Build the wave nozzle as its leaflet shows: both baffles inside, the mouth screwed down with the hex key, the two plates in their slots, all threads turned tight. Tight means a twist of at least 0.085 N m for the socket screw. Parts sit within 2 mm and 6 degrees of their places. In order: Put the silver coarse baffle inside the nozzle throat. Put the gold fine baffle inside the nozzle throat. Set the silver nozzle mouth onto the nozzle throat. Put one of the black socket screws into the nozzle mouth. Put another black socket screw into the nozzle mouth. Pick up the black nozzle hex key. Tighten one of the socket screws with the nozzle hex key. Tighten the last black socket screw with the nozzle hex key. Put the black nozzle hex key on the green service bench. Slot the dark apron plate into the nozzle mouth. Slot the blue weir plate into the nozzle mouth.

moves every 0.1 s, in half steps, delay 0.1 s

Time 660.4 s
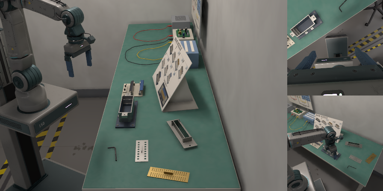C529 R424642567499600500451499413110e348571608

hold
B505500502
B518500507
B534500513
B545501518
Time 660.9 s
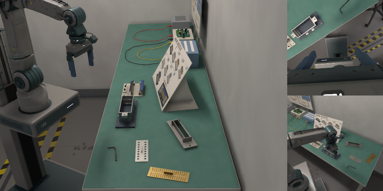C529 R431642566500600500453500412110e354571605

B548501519
B543501517
B531500511
B514500505
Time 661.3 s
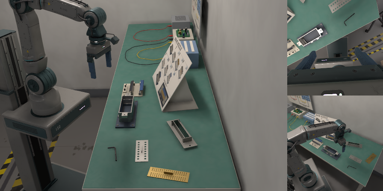C529 R451643562499600500457499410110e371571597

hold
hold
hold
hold
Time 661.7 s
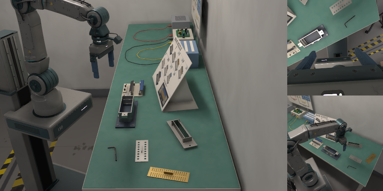C529 R451642562499600500457499409110e371571597

hold
hold
R500506500e500506500
R500520500e500520500
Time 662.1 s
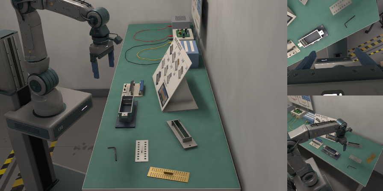C529 R450643562499600500457499410110e371572597

R500534500e500534500
R500546500e500542500
R500554500e502544500
R500550500e502542500
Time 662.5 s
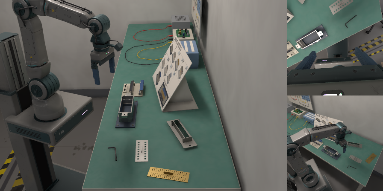C529 R450653562499600500457499410110e371580597

R500542500e500540500
R500538500e498540500
R500540500e500542500
R500540500e500542500
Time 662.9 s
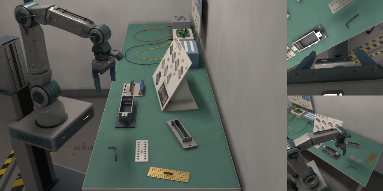C529 R451662562499600500457499410110e371589597

R500540500e500542500
R500540500e500542500
R500536500e498542500
R498524500e498538500
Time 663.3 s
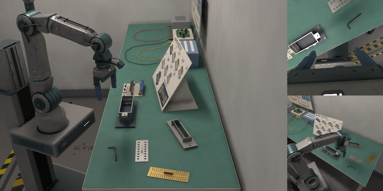C529 R451670562499600500457499410110e371598597

R498510500
hold
hold
hold
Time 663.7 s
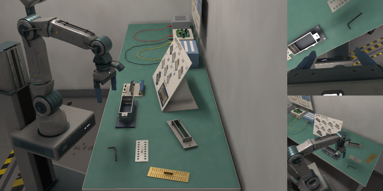C529 R450672562499600500457499410110e371601597

hold
R512514490500510500460
R524530480500522500460
R541548467500536500460
R551558459500544500460
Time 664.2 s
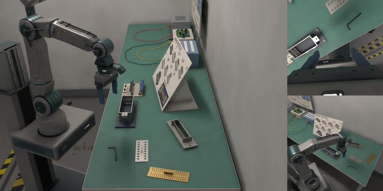C529 R454676559499600500448499415065e378601594

R555564456500550500460
R556564454500550498488
R556564454500550498500
R556566454500552500500
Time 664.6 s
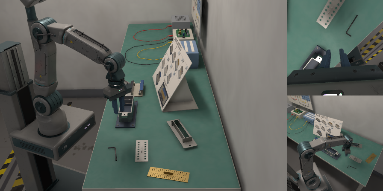C529 R466690550499600500420500440024e394604587

R556566454498552500500
R555564456498550498500
R553562455498548498500
R551558459498546498500
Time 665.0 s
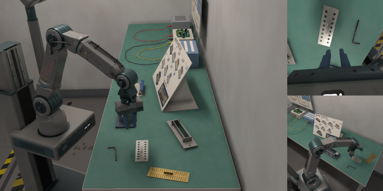C529 R478704540499600500403499474024e411611580

R539544469500536498500
R525528478500522498500
R512516488500512500500
R507508495500506500500
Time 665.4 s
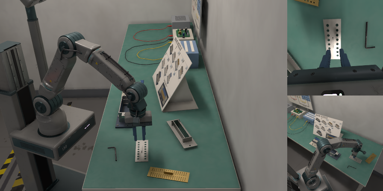C529 R485712533500600500400500497024e419617576

R504504499498504500500
R502502498
R500500500500500500500
hold
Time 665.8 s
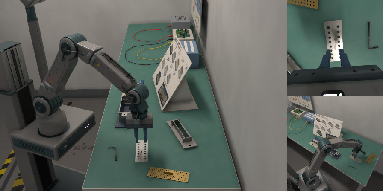C529 R486713533500600500400500500024e419617576

hold
hold
R501522496
R502542492
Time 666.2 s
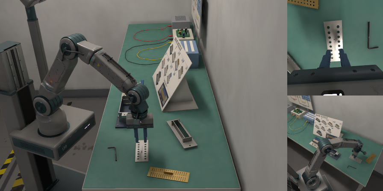C529 R486715533500600500400500500024e420617576

R502548492500502500500
R499540496
R498524498
R500508500
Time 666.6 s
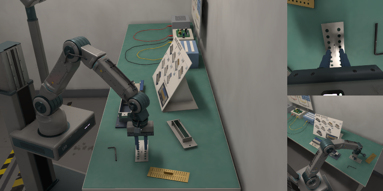C529 R486723532500600500400500500024e423620574

hold
R500500500500500500476
hold
hold
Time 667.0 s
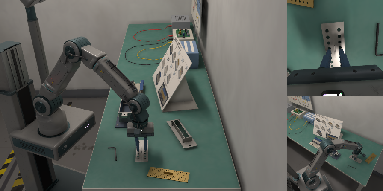C529 R486723532500600500400500501003e423620574

hold
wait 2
R499478506
R498458520
R498456553
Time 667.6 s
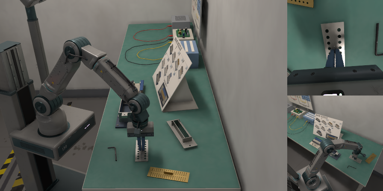C529 R486721533500600500400500501003e421618576

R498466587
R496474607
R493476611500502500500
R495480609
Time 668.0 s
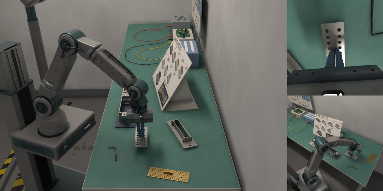C529 R485714552500600500400500501003e414612586

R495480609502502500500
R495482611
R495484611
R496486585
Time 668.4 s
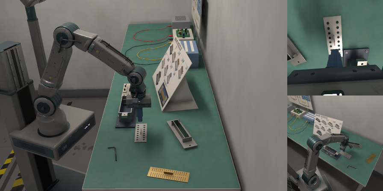C529 R484710575500600500400500502000e408609594

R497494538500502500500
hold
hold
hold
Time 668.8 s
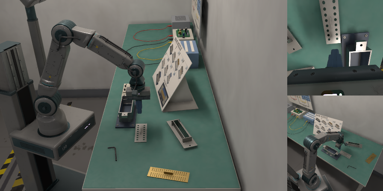C529 R484708583500600500400500503000e407608596

R501504482500500500524
R502510460
R503514442
R504514436500498500500
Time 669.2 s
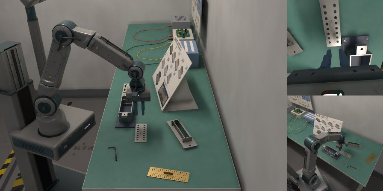C529 R484710578500600500400500503024e409609594

R502512445
R501508464
R501502482
R502502492
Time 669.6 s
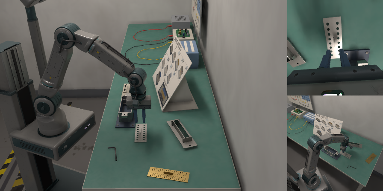C529 R484712568500600500400500502024e411610591

R501502496
hold
hold
R499512494
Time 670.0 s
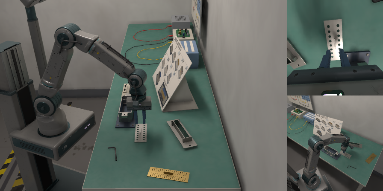C529 R485712567500600500400500502024e412610590

R500526490
R500536490
R499538494
R498534498
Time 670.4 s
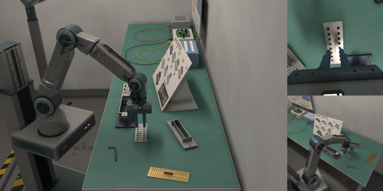C529 R485718565500600500400500502024e415612589

R498528500
R500514500
R500504500
hold
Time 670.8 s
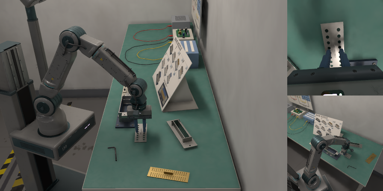C529 R485723565500600500400500502024e417613589

R500500500500500502476
hold
hold
hold
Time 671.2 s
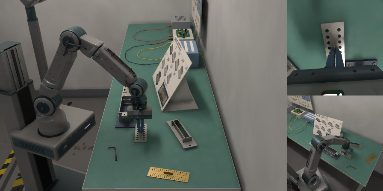C529 R485723565499600500400499502003e417613589

hold
hold
R499478506
R498456520
R497448557
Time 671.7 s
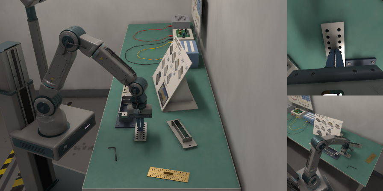C529 R484719567499600500400499502003e415612590

R497454591
R495460609500502500500
R495462611
R493466611
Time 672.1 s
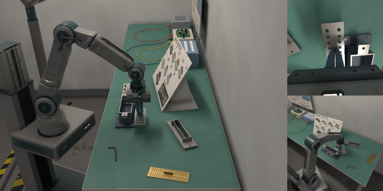C529 R484710588499600499400499503003e407608597

R494468605
R496474583
R497482557
R498490532500502500500
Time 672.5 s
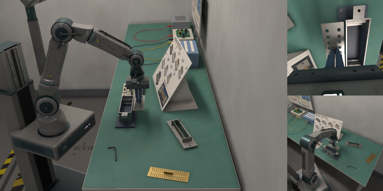C529 R483704607499600499400499503003e404607602

R499494516
R500496508
hold
hold
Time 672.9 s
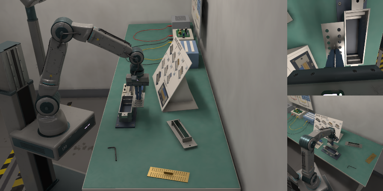C529 R483703609500600499400500504003e404607603

hold
R478500496501500504500
R455500491502500511500
R436498486501500515500
R430500484501500516500
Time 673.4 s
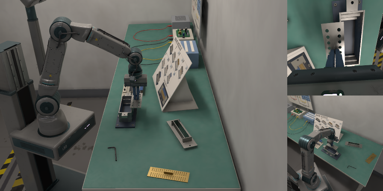C529 R476704608495600500400495504003e400605602

R445504489502500513500
R468510496
R488514498
R498512500
